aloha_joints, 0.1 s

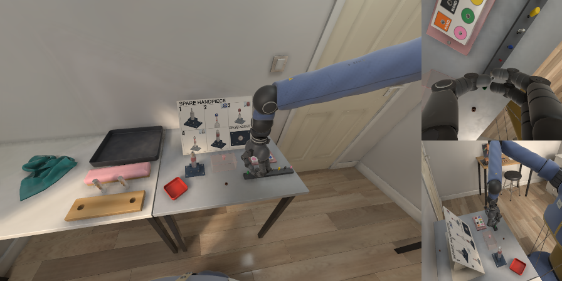R joints 116 34 -120 128 -69 12 -43, 566 -164 44, -9 -7 -99, -74 -67 11, 0, tips 0 -12 159, 15 10 160, -15 7 159. Torso joints 574. Base. Camera 140 2 598, 75 7 -66, 9 -100 0
[2.023, 0.596, -2.101, 2.240, -1.211, 0.218, -0.743, 0.00, 0.000, -0.012, 0.159, 0.015, 0.010, 0.160, -0.015, 0.007, 0.159, 0.574, 0.000, 0.000, 0.000]

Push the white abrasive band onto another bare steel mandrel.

[2.016, 0.595, -2.103, 2.239, -1.209, 0.210, -0.743, 0.00, 0.000, -0.010, 0.158, 0.015, 0.007, 0.159, -0.015, 0.008, 0.159, 0.574, 0.000, 0.000, 0.000]
